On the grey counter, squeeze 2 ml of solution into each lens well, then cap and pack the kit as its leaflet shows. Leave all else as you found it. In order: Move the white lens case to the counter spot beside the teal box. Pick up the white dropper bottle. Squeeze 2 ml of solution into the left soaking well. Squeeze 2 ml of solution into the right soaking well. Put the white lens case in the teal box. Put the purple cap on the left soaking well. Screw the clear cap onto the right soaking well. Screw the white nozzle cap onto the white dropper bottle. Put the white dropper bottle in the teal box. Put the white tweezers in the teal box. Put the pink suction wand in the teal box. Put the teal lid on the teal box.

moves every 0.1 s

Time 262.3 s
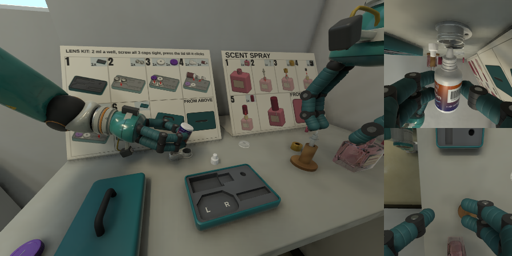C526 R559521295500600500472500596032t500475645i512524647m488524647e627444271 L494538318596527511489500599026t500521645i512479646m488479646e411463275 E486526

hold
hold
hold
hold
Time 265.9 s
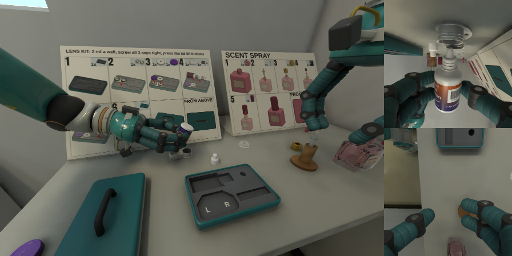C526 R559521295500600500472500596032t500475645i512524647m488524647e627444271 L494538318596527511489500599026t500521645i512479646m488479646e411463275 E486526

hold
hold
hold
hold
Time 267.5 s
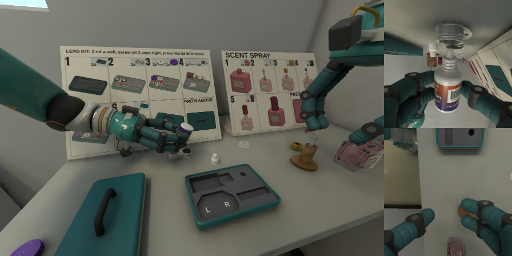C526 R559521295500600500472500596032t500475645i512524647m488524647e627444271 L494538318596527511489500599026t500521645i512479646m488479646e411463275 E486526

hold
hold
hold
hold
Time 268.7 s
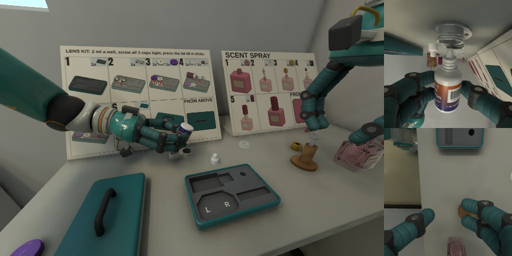C526 R559521295500600500472500596032t500475645i512524647m488524647e627444271 L494538318596527511489500599026t500521645i512479646m488479646e411463275 E486526

hold
hold
hold
Lt500489497i500511496
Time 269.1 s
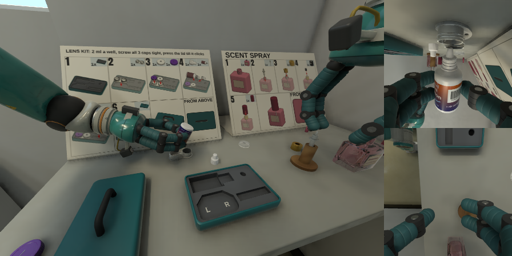C526 R559521295500600500472500596032t500475645i512524647m488524647e627444271 L494538318596527511489500599026t500522645i512479646m488479646e411463275 E486526

hold
hold
hold
hold
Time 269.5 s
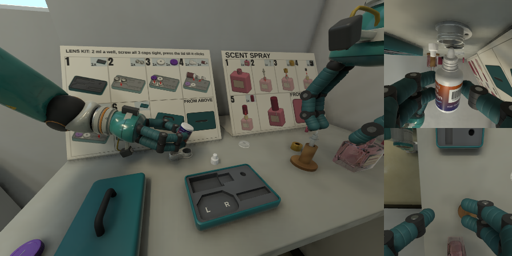C526 R559521295500600500472500596032t500475645i512524647m488524647e627444271 L494538318596527511489500599026t500522645i512480646m488479646e411463275 E486526

hold
hold
hold
hold
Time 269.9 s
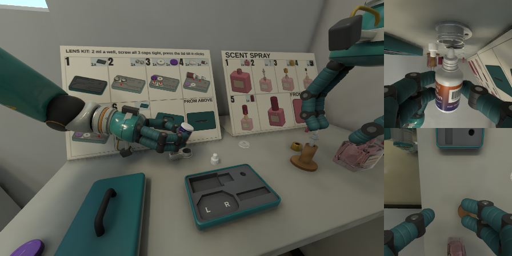C526 R559521295500600500472500596032t500475645i512524647m488524647e627444271 L494538318596527511489500599026t500522645i512480646m488479646e411463275 E486526

hold
hold
hold
hold
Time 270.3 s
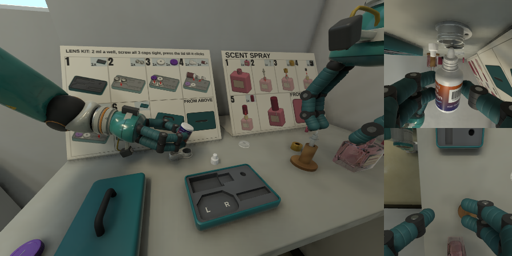C526 R559521295500600500472500596032t500475645i512524647m488524647e627444271 L494538318596527511489500599026t500522645i512480646m488479646e411463275 E486526

hold
hold
hold
hold
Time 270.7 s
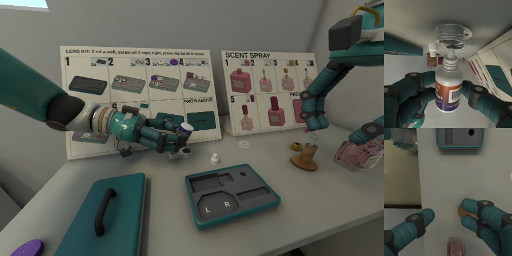C526 R559521295500600500472500596032t500475645i512524647m488524647e627444271 L494538318596527511489500599026t500522645i512480646m488479646e411463275 E486526

hold
hold
hold
hold
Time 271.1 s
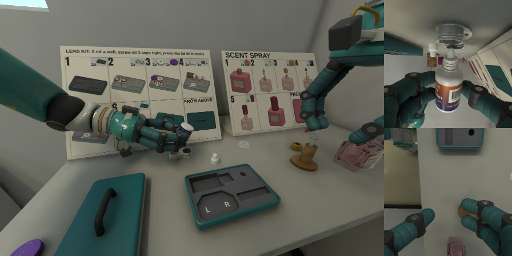C526 R559521295500600500472500596032t500475645i512524647m488524647e627444271 L494538318596527511489500599026t500522645i512480646m488479646e411463275 E486526

hold
Lt500487495i500509497
hold
hold
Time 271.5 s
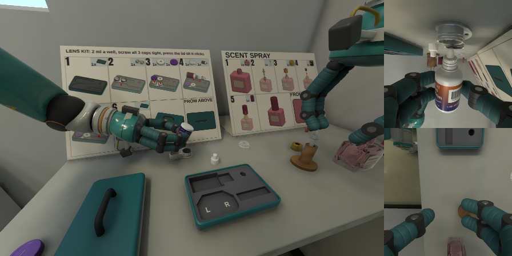C526 R559521295500600500472500596032t500475645i512524647m488524647e627444271 L494538318596527511489500599026t500522645i512479646m488479646e411463275 E486526

hold
hold
hold
hold
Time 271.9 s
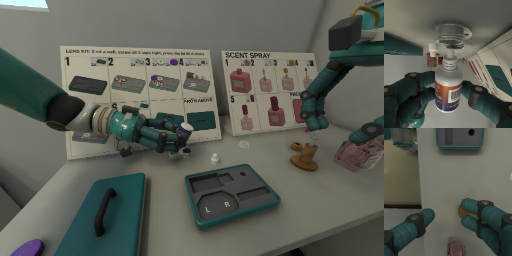C526 R559521295500600500472500596032t500475645i512524647m488524647e627444271 L494538318596527511489500599026t500522645i512479646m488479646e411463275 E486526

hold
hold
hold
hold
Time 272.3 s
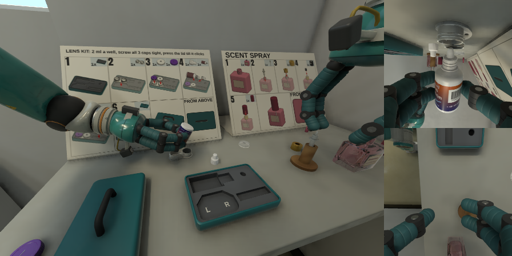C526 R559521295500600500472500596032t500475645i512524647m488524647e627444271 L494538318596527511489500599026t500522645i512479646m488479646e411463275 E486526

hold
hold
hold
hold
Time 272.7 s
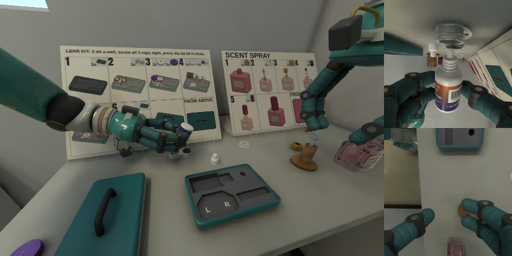C526 R559521295500600500472500596032t500475645i512524647m488524647e627444271 L494538318596527511489500599026t500522645i512479646m488479646e411463275 E486526

hold
hold
hold
hold
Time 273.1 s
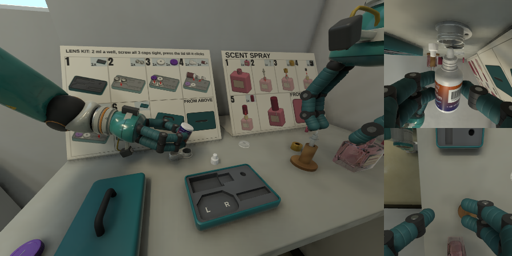C526 R559521295500600500472500596032t500475645i512524647m488524647e627444271 L494538318596527511489500599026t500522645i512479646m488479646e411463275 E486526

hold
hold
hold
hold
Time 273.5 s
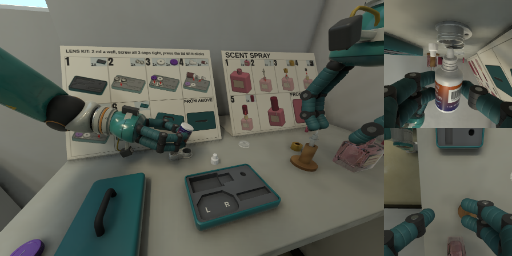C526 R559521295500600500472500596032t500475645i512524647m488524647e627444271 L494538318596527511489500599026t500522645i512479646m488479646e411463275 E486526

hold
hold
hold
hold
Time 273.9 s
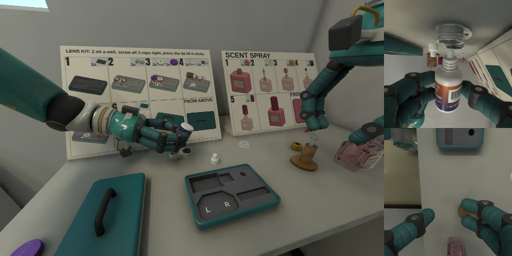C526 R559521295500600500472500596032t500475645i512524647m488524647e627444271 L494538318596527511489500599026t500522645i512479646m488479646e411463275 E486526

hold
hold
hold
hold
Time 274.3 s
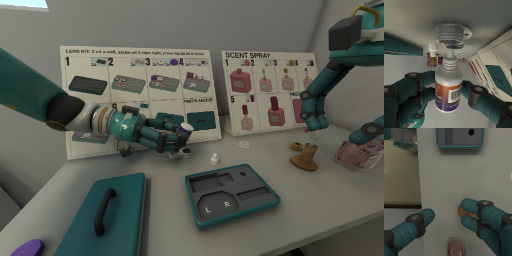C526 R559521295500600500472500596032t500475645i512524647m488524647e627444271 L494538318596527511489500599026t500522645i512479646m488479646e411463275 E486526

hold
hold
hold
hold
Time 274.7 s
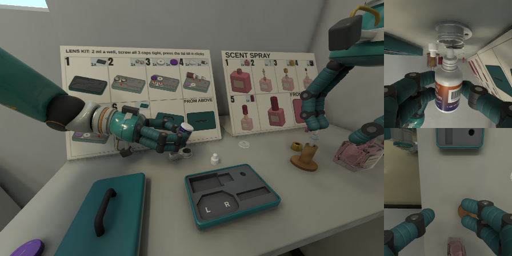C526 R559521295500600500472500596032t500475645i512524647m488524647e627444271 L494538318596527511489500599026t500522645i512479646m488479646e411463275 E486526

hold
hold
hold
hold
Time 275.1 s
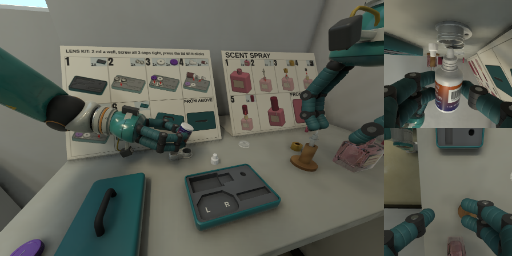C526 R559521295500600500472500596032t500475645i512524647m488524647e627444271 L494538318596527511489500599026t500522645i512479646m488479646e411463275 E486526

hold
hold
hold
hold
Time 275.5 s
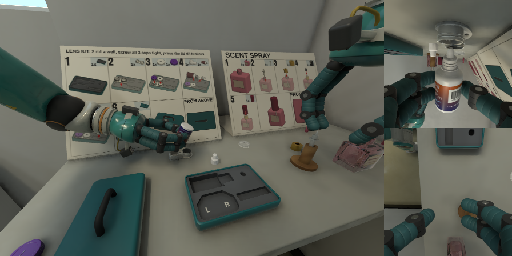C526 R559521295500600500472500596032t500475645i512524647m488524647e627444271 L494538318596527511489500599026t500522645i512479646m488479646e411463275 E486526

hold
hold
hold
hold
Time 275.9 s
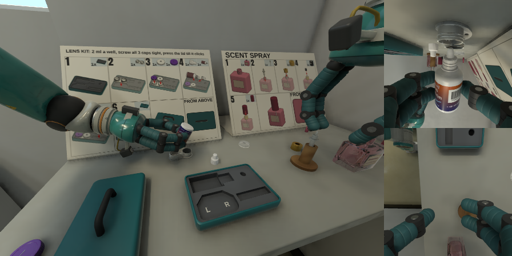C526 R559521295500600500472500596032t500475645i512524647m488524647e627444271 L494538318596527511489500599026t500522645i512479646m488479646e411463275 E486526

hold
hold
hold
hold
